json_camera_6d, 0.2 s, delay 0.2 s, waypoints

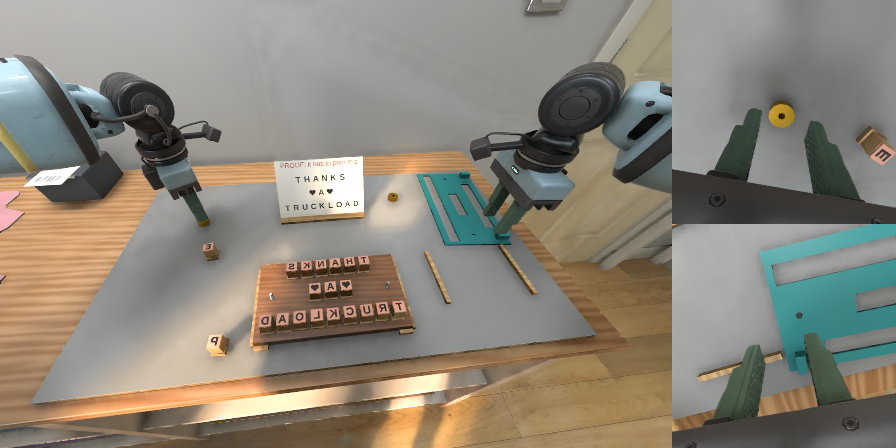R 296 -10 450, -1 68 73, -2 -73 68, 34. L -285 -31 503, 0 69 72, 58 59 -56, 37. Base. Head 0 47. Camera 1225, 0 -68 -73
{"right": {"position": [0.296, -0.010, 0.450], "rotation": [-1.000, 0.009, -0.022, -0.022, -0.729, 0.684], "gripper": 0.034}, "left": {"position": [-0.285, -0.031, 0.503], "rotation": [0.815, -0.420, 0.400, 0.580, 0.590, -0.562], "gripper": 0.037}, "base": [0.000, 0.000, 0.000], "head": [0.000, 0.820]}

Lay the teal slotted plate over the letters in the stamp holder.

{"right": {"position": [0.342, -0.003, 0.473], "rotation": [-1.000, 0.010, -0.016, -0.019, -0.729, 0.684], "gripper": 0.034}, "left": {"position": [-0.285, -0.031, 0.504], "rotation": [0.818, -0.417, 0.396, 0.575, 0.595, -0.562], "gripper": 0.037}, "base": [0.000, 0.000, 0.000], "head": [-0.002, 0.820]}
